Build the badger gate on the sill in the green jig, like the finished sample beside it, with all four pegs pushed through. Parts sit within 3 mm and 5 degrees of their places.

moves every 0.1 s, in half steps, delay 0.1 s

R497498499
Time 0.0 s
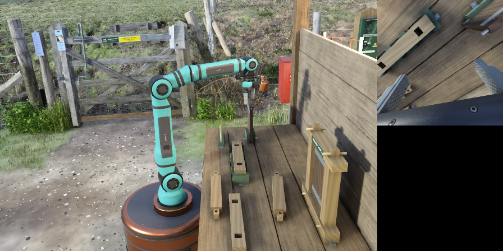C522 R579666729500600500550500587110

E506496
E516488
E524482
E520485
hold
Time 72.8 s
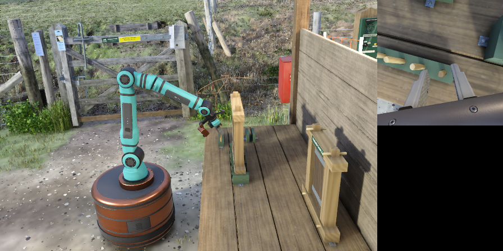C522 R536733764542589518539500408036

R498504499
R498500499500500500500
R498496499
R498478499
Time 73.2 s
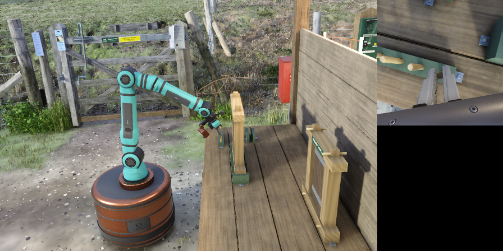C522 R536735764542589517539500408010

R498456499
R498428499
R495414491497496497500
R487432458484474487500
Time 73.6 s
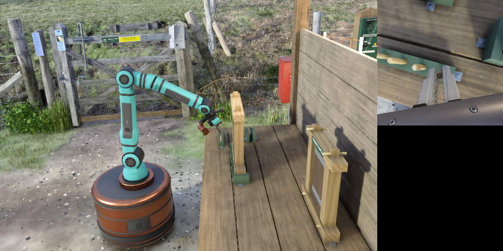C522 R536728764542589517539500408010

R480460420469452476500
R473498393457436469500
R468520380450430466500
R468534379448432467500
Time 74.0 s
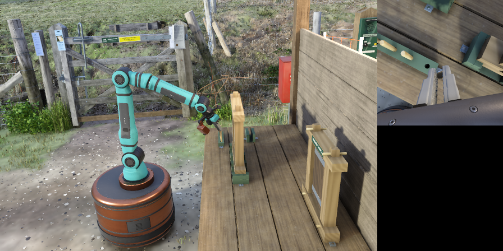C522 R533723752548586515559481422010

R469540381446436468500
R470540384444438471500
R469536386443440474500
R469534387441442476500
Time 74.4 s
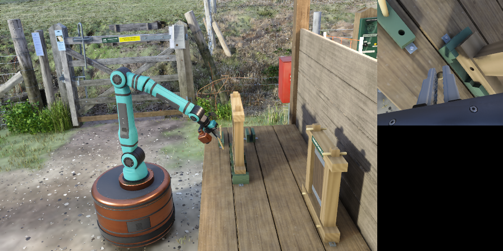C522 R529729734558581511576452456010

R468528388442444478500
R470524390441446479500
R471518392440448479500
R471516392438448480500
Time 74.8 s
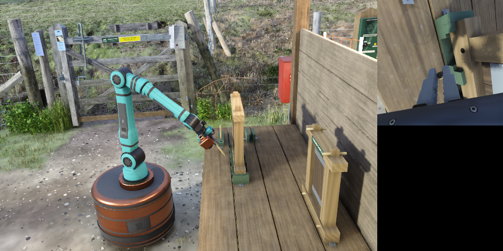C522 R524733717565576506576435497010

R472514393435450482500
R471512393434450484500
R471512395434450483500
R472510395434450484500
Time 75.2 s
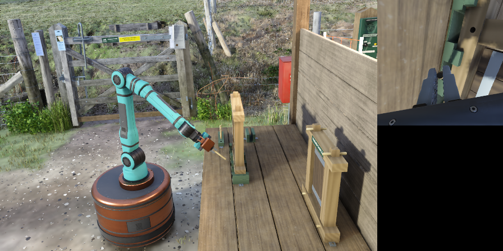C522 R520736700572570500564434540010

R473510394431452483500
R476508395430452484500
R478508394429454483500
R483508394426454481500
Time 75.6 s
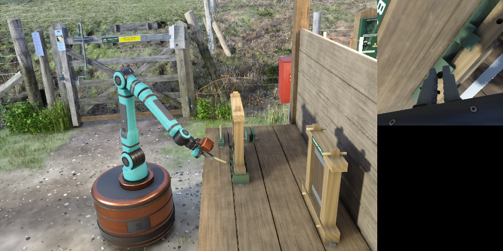C522 R516738684578562496544450575010

R488510394425454480500
R500512399427456480500
R515514407433462481500
R528512426447470485500
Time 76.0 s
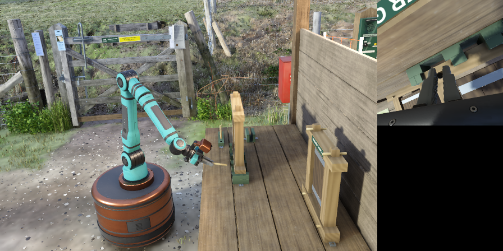C522 R515740668585552494519481596010

R534508450464480490500
R533502474
R527500492
R520496499
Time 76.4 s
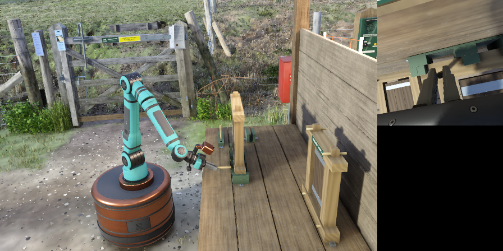C522 R520741660589546494507499600010

hold
hold
hold
hold
hold
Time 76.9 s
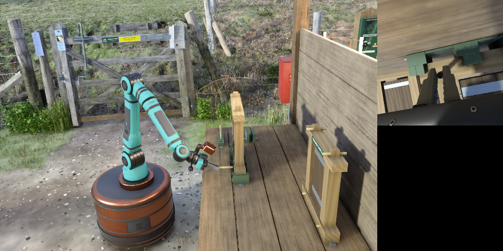C522 R522741659589546494507500600010

hold
R500498504
hold
R500498504
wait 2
R508498501500500502500
R516498501500500504500
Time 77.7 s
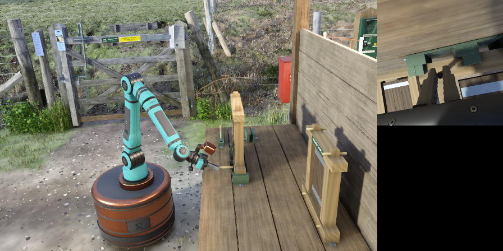C522 R522741660589546494507500600010

R522498500
R522498501
R530496500500500502500
R540496499
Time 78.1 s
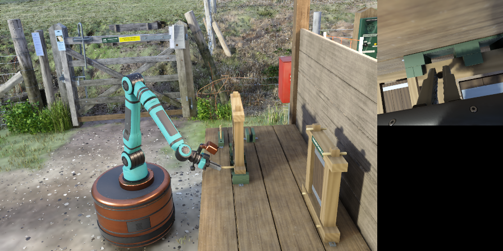C522 R525742660588547494507500600010

R552496498
R558498498
R562496498
R560498498
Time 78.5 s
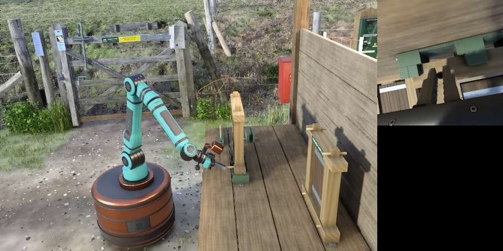C522 R533741659588548494507500600010

R550496499
R540496499
R528496500
R520496501
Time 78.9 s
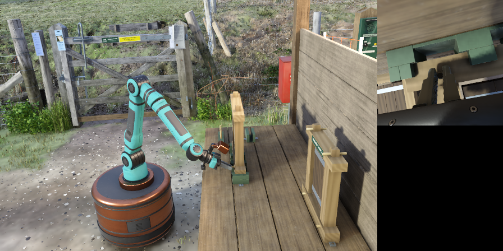C522 R541742658588548494507500600010

hold
hold
hold
hold
R500498502500500500515
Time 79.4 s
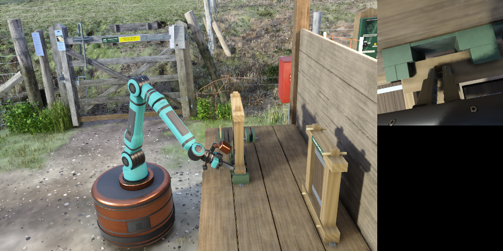C522 R543741658588548494507500600010

hold
hold
hold
R488494503498500500506
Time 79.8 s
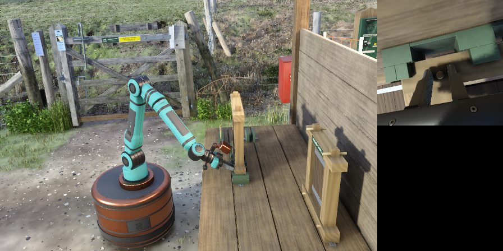C522 R543741658588548494507500600025

R466488502
R445480520508506501500
R433472551529516508500
R442470583549528514500
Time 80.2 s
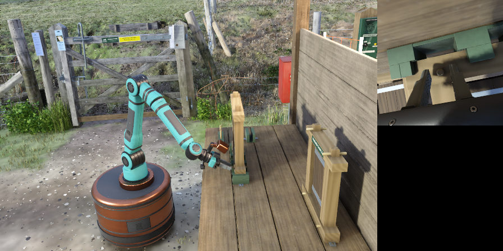C522 R538740660587548494508498600031

R460470604560536518500
R477474614565540519500
R490476616567542518500
R496478617567544518500
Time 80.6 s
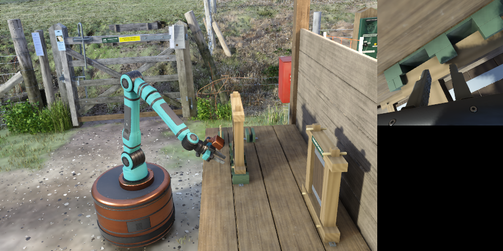C522 R532736675581558495528469591031

R498478619567544517503
R502478619565546515500
R502478620565546515500
R503478619563548515500
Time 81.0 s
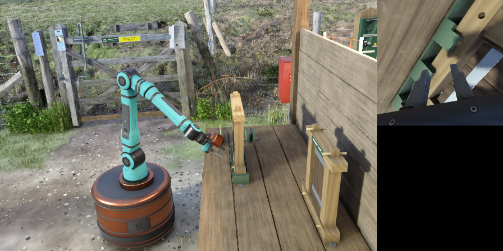C522 R532733693575566498550444566034

R503478618562548518500
R503478620563550517500
R503478620562550520500
R502476621561552521500
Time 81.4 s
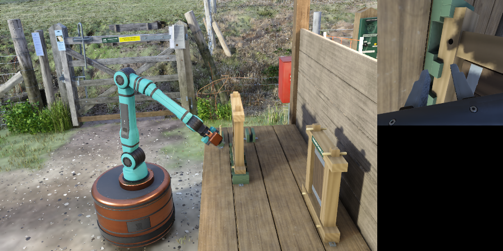C522 R533730712569572503568433529034

R504476622560554521500
R504476625559556524500
R504474628559558525500
R503474634559562529500
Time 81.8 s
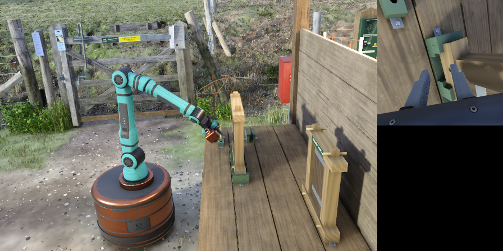C522 R534726731562578508578439487034

R503476637560564529500
R503476642559568534500
R504478644559572535500
R505484644556572537500
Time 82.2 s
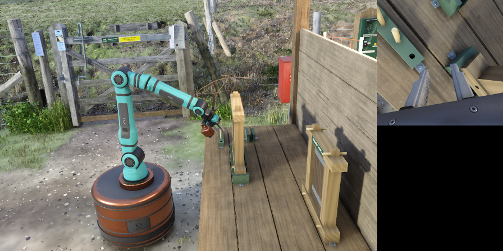C522 R535723752553584513574462444034

R505492637552570537500
R505510613543558530500
R506524583533542523500
R504530548519524515500
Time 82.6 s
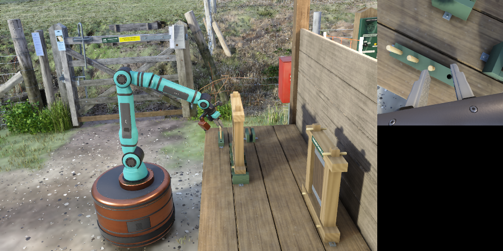C522 R536723772543588518552492415034

R500528523
R498520508504504502500
hold
hold
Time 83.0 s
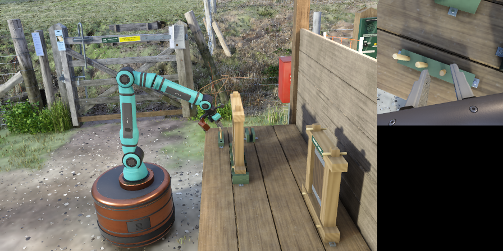C522 R536727776540589520546500411034

R498498499
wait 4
R497496496
hold
hold
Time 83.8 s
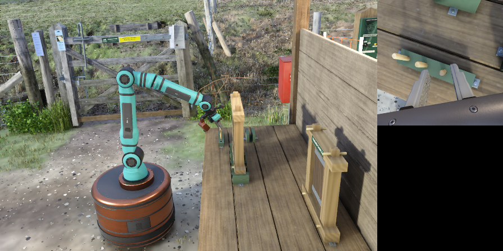C522 R536727776540589521546500411034

hold
hold
R500512500
R500526500
R502536501
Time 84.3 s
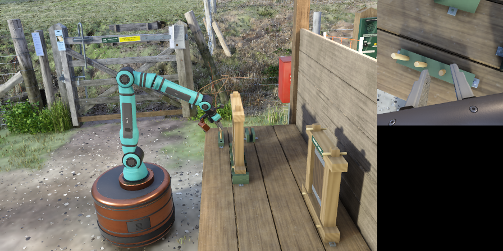C522 R536728776540589521546500411034

R501534503
R499528502
R499520502500500500465
R498512499
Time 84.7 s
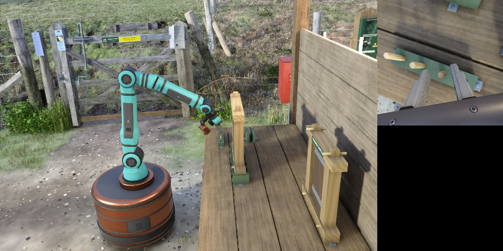C522 R537734776541589521546500411034

hold
hold
hold
hold
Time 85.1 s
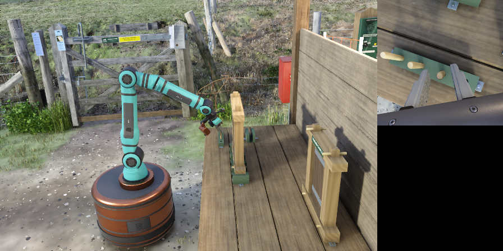C522 R537735776540589521546500411026

hold
hold
R497494501
R497474501
R498450499
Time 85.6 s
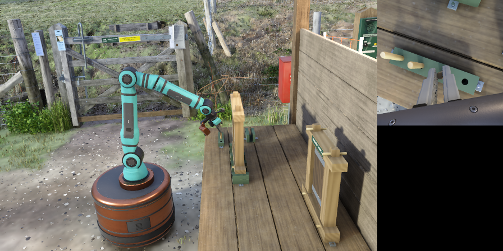C522 R537735776540589521546500411010

R497424496499496497500
R495414488496490491500
R488428471485472476500
R480454453475454462500
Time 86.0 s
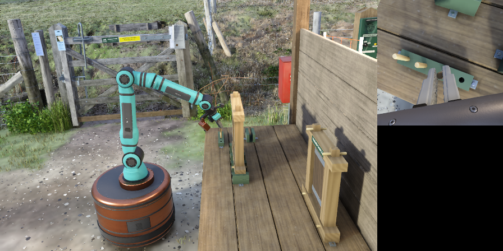C522 R537724776542588521549498413010

R475482439465442454500
R474498436459440453500
R473508435457442455500
R474512437454444459500
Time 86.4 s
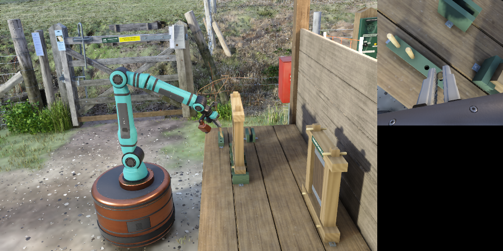C522 R533721767555581521568470433010

R474514438451446461500
R474514439451448462500
R473516439450450466500
R473518440447452467500
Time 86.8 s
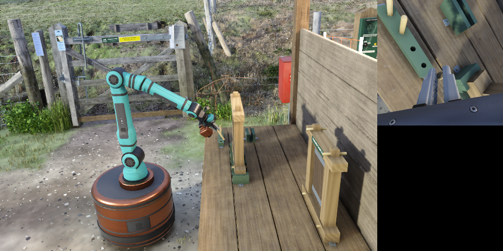C522 R530724757566573520574442466010

R474518441446454468500
R475520441445454468500
R476520441443456471500
R476520441441456470500
